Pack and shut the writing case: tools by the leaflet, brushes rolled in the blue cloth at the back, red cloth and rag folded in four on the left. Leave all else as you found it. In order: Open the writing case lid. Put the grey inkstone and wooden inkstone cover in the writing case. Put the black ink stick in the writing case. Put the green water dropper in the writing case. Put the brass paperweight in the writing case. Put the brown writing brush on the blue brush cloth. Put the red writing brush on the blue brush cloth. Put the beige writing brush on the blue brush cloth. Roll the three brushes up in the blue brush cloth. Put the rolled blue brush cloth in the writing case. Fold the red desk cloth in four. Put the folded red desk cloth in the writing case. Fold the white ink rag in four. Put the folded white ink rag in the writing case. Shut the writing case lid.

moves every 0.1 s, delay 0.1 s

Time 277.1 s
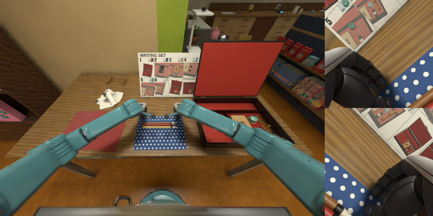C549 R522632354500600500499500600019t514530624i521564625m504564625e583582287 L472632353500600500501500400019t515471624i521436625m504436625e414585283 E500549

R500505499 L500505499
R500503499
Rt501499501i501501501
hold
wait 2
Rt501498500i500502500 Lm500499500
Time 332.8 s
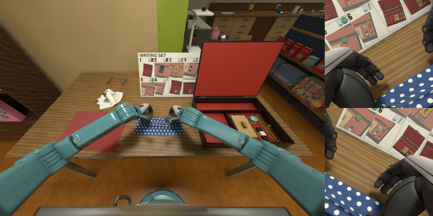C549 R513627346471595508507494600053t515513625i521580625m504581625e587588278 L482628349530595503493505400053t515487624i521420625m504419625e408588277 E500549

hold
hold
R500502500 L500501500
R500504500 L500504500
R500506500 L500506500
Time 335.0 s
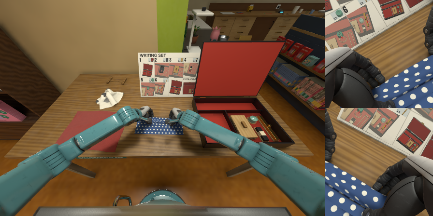C549 R513633346471596507507495600034t515524624i521572625m504573625e586590277 L482633349530595503493505400034t515476624i521428625m504426625e410589276 E500549

Ri500497500m500499500 Lt501491498i500507499m500504499
Rt500503500 Lt501490498
Rm500498500 Lt500492499i500505499
Ri500497499 Lt500496500
Rt500504499i500496499
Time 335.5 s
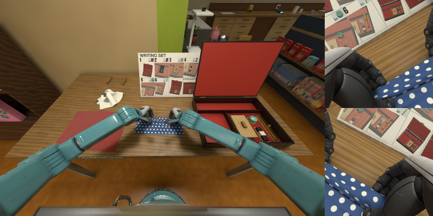C549 R513633347471595507507495600032t515524624i521571626m504572625e586590277 L482632349530595503493505400027t516473623i521433625m504429625e410589276 E500549

Rm500498500 Lm500503500
Rt500506499i500496500 Lt499495499
hold
Lt499496499
Ri499495499m500497499 Lt499497499i500501500
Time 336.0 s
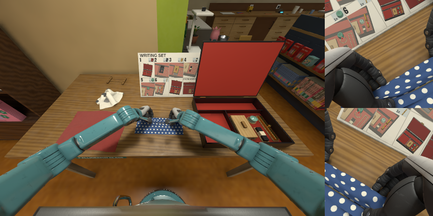C549 R513633347471595507507495600032t515524624i521571626m504571625e586590277 L482632349530595503493505400028t517474624i521434625m504429625e410589276 E500549

Rt500507499 Lt499498500
Lt499499500i499500500m500502500
Ri500495499
hold
Lt499499500
Li501499501
R500501500499500500500 L500504499498500500500t499495499i500502500m500503499
R501502500497500500500 L500504499497500501500t499494499i500503499
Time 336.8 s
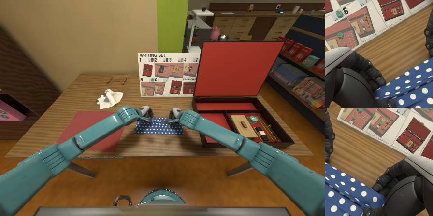C549 R513633347471595507507495600031t515525624i521570625m504571625e586590277 L482632349530595503493506400029t516475624i521433625m504430626e410589276 E500549

R502502499 L500504498497500501500t499494499
R502502498 L499504498499500500500
R501502498503500500500 L499504497502500500500i500502500e496500497
R501502498506500499500 L499504497505500500500
R500502497507500499500 L499503497507500500500
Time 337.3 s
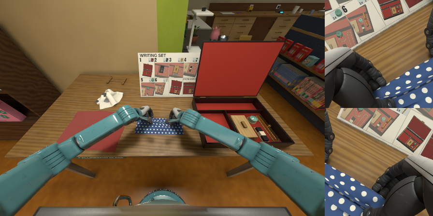C549 R513633346471595506507496600030t515525624i521570625m504570625e587590277 L483632349530595502493505400027t517474624i521435624m504430625e409589277 E500549

R500501497507500499500 L499503497508500500500
R500501498508500499500 L499502498508499500500
R500501499508500499500t500505499 L499502498508500500500t499495499
R501500498508500499500m500497500 L500502498508500499500t499495499m500503499
R501500498508500500500i500497500 L500501498508500499500m500504499
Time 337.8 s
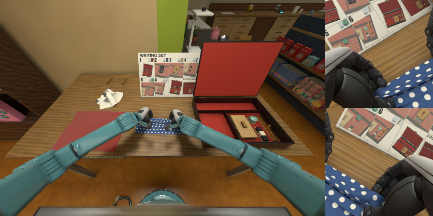C549 R513632345472594519507482598027t516527624i521567625m504570625e587592273 L482632348530594515493518402024t517473624i521436625m504430625e407591272 E500549

R500500498508500500500t500504499 L500501498508500500500i500501500
R500500498508500500500t500504499 L499501498508500500500
R500500498508500499500i500498499m500497499 L499501498508500499500
R499500498509500499500e501504493 L500501497508499499500t499497500
R499500498509500500500t500503500i500499500 L500500498508499500500i500501500
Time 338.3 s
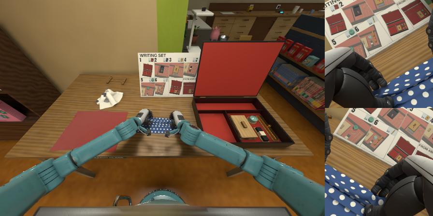C549 R514632345473591533507468594021t516530623i521564625m504569625e588595268 L482632347532590529493532406021t516470623i521437625m504431625e407595266 E500549

R500499498508500500500m500498500 L500500498508500499500
R500500498507500499500 L500500498508500499500t500497500i500501500m500504500
R500500498508500499500t500502500i500498500m500498500 L500500498508500499500t500496499i500502500m500504500
R500500498508500500500t500503500m500497500 L500500498509500500500t500495498i500503499m500504499
R500500498508500500500t499500500i500499500m500498500 L500500498509500500500t500494498i500504499m500504499e503506488
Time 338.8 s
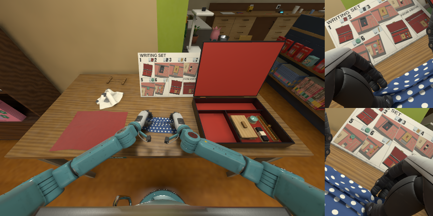C549 R513631344474585546506454588016t516534623i521563625m504566625e588597264 L482631346532585542494546411017t516468624i521438625m504433625e408599259 E500549

R500499498508500499500 L501500498508500499500t500496499
R499500498508500499500m500499500 L500500499508500499500t500499500i500501500
R499500498508500500500i500499500 L500499499508500499500
R500500498507500500500t500495501i500502501m500500501 L500500498507500500500t499502501i500498501
R500500499506500500500 L500500498505500500500t499503502
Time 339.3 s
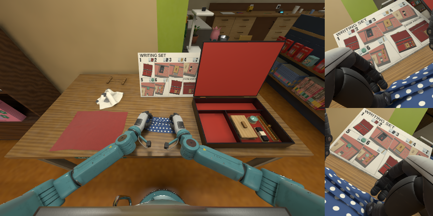C549 R513631343475577558506441581014t515534623i521562625m504563625e587600259 L482631346533577554494559419009t516463622i521442624m504437624e410602252 E500549

R500500499504500500500 L500500499504500500500t499503502i500498501m500500501
R500500500503500500500i500501500 L500500500503500500500t500506501i500495501m500498501
R500500500
hold
hold
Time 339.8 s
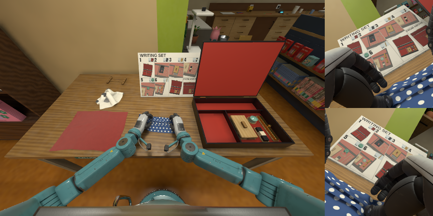C549 R513631343475573563506436576020t515529624i521564625m504564626e587601257 L482631346533574559494564423018t515469624i521437625m504436625e413604248 E500549

hold
hold
hold
hold
hold
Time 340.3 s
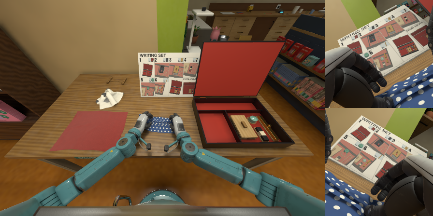C549 R513631343475573563506436576020t515529624i521564625m504564626e587601257 L482631346533574559494564423020t515471624i521436626m504435625e413604248 E500549

hold
hold
hold
hold
hold
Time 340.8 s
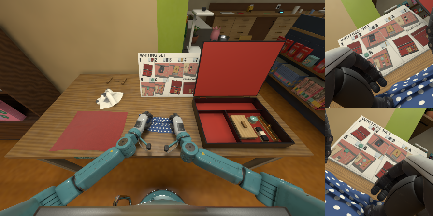C549 R513631343475573563506436576020t515529624i521564625m504564626e587601257 L482631346533574559494564423020t515471624i521436626m504435625e413604248 E500549

hold
hold
hold
hold
hold
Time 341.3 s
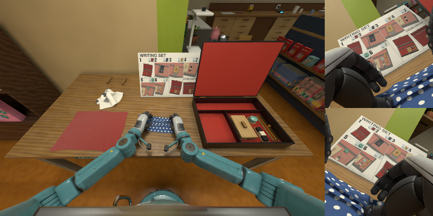C549 R513631343475573563506436576020t515529624i521564625m504564626e587601257 L482631346533574559494564423020t515471624i521436626m504435625e413604248 E500549

hold
hold
hold
hold
hold
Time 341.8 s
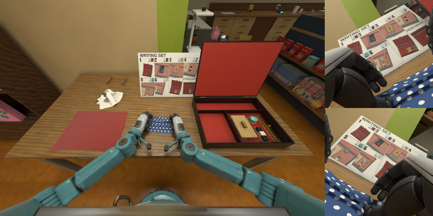C549 R513631343475573563506436576020t515529624i521564625m504564626e587601257 L482631346533574559494564423020t515471624i521436626m504435625e413604248 E500549

hold
hold
hold
hold
hold
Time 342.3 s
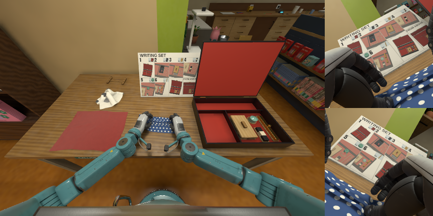C549 R513631343475573563506436576020t515529624i521564625m504564626e587601257 L482631346533574559494564423020t515471624i521436626m504435625e413604248 E500549

hold
hold
hold
hold
hold
